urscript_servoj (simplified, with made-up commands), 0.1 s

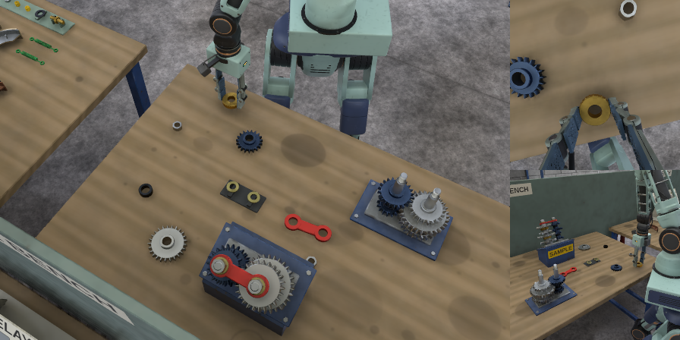R joints 22 29 -37 139 48 24 -72, 210 -255 45, 1 0 -100, -46 -89 -1, 49. Torso joints 380. Base. Camera 1111 -132 1131, -52 -3 -85, -6 100 0
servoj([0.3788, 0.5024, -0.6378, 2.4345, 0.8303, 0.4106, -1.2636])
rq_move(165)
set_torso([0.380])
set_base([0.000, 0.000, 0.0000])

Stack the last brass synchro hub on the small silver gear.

servoj([0.1257, 0.4181, -0.7638, 2.4689, 0.7060, 0.4573, -1.0201])
rq_move(185)
set_base([0.000, 0.000, -0.0001])
